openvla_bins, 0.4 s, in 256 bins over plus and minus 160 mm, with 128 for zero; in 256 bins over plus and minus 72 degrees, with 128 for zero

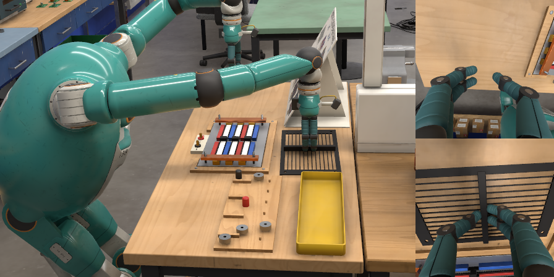R 277 16 1885, 6 94 34, -12 35 -93, 8, tips 0 -14 146, 12 11 147, -12 11 147. L 83 -224 2213, 5 92 39, -15 39 -91, 27, tips 0 23 146, 12 -21 147, -12 -22 146. Base. Camera 779, -6 -92 -39

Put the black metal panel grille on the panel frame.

126 98 115 128 128 128 0 128 139 121 128 119 123 128 120 123 128 128 128 128 128 128 56 128 128 128 128 128 128 128 128 128 128 128 128
